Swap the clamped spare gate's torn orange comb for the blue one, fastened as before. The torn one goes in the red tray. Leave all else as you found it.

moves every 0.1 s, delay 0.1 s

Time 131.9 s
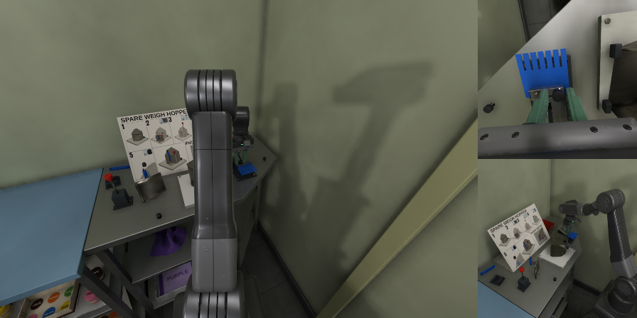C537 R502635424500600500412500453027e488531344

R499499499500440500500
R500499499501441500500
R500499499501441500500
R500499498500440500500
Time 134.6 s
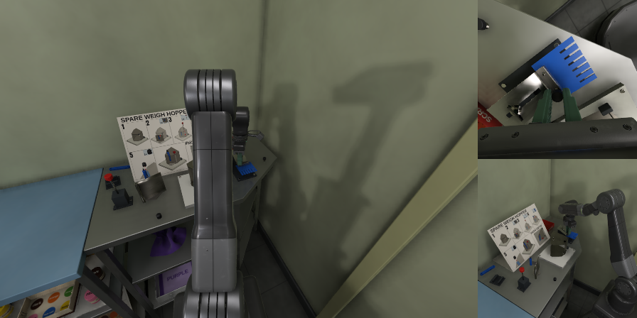C536 R503632425500600500477500403016e489528345

R500499499500559501500
R500499499500560501500
R500499499500560500500
R500499499499560500500
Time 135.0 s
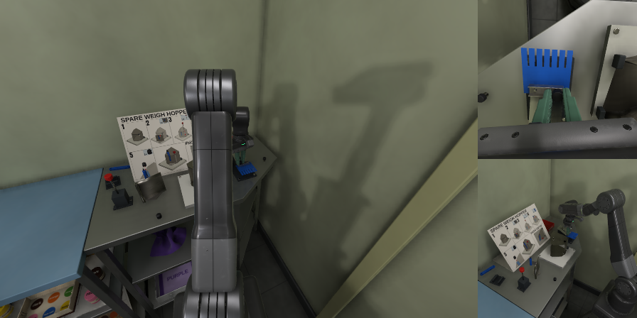C536 R503632425500600500410500457016e489528345

R500499499500560501500
R500499499500559500500
R500499499500559500500
R500499499500560500500
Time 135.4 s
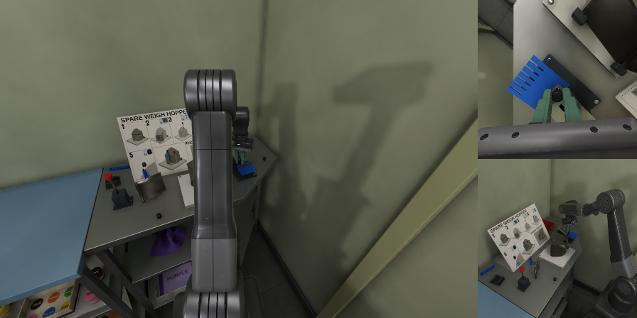C536 R503632425500600500410500543016e489528345

R500499499500560500500
R500500499500559500500
R500500499500559501500
R500500499500560501500
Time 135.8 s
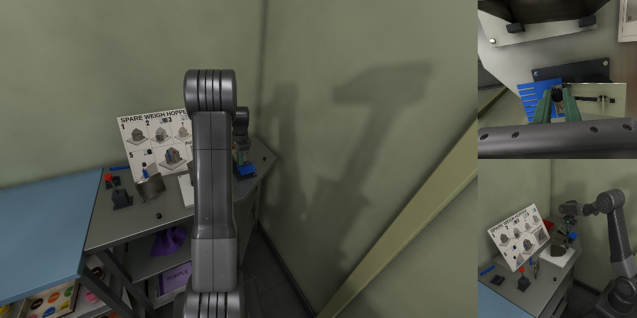C537 R502635424500600500478500598016e487531344

R500500499500560500500
R500500499500560500500
R500500499500560500500
R500500499500557500511
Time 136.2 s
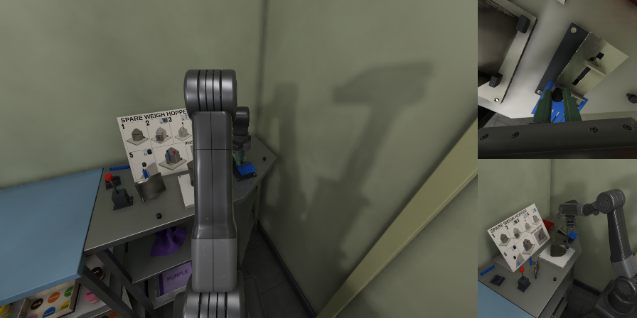C537 R502635424500600500563500577016e488531344

R500500499500547500500
R500500499500534500500
R500500499500518500500
hold
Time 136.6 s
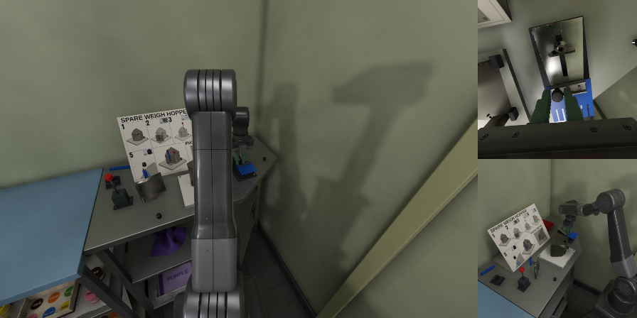C537 R502635424500600500597500526027e488531344

hold
hold
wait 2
R499499499500488500500
R499499499500474500500
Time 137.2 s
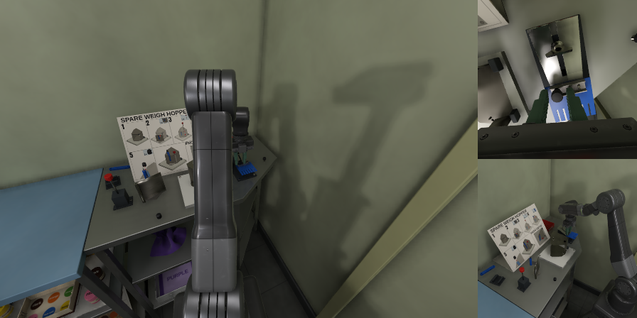C537 R502635424500600500597500524027e487531344

R500499499500459500500
R500499499500447500500
R500499499500441500500
R500499499500440500500
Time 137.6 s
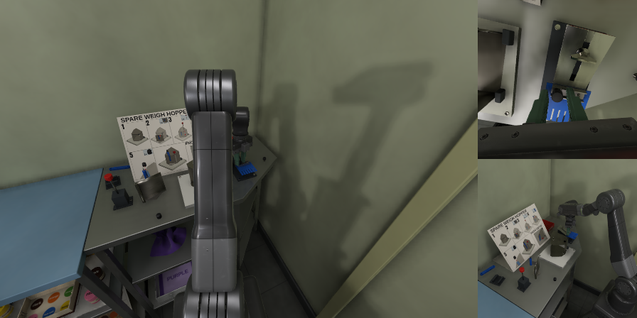C537 R502635424500600500568500574027e487531344

R500499498500440500500
R500499498500441500500
R499499499500441500500
R499499500500440500500
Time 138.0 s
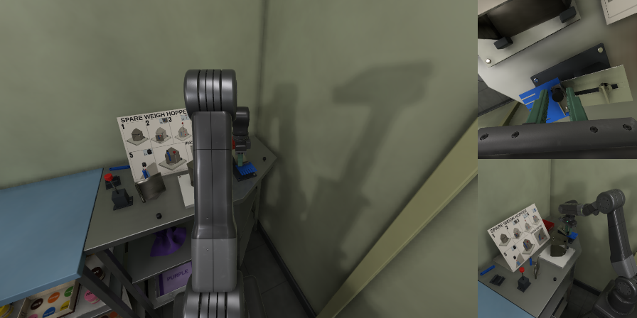C536 R503632424500600500484500599027e489528345

R500499499500440500500
R500499499501440500500
R500499499501441500500
R500499499500441500500
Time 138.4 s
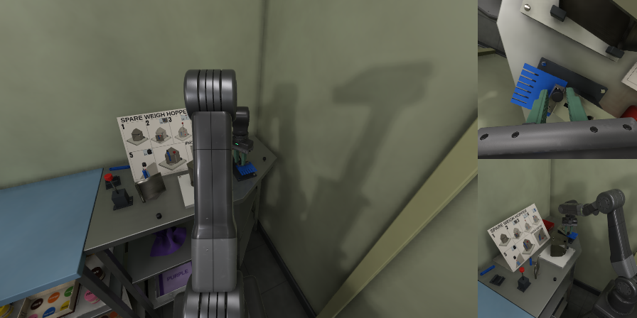C536 R503632425500600500413500549027e489528345

R500499499500440500500
R500500499500440500500
R500499499500440500500
R500499499501441499500
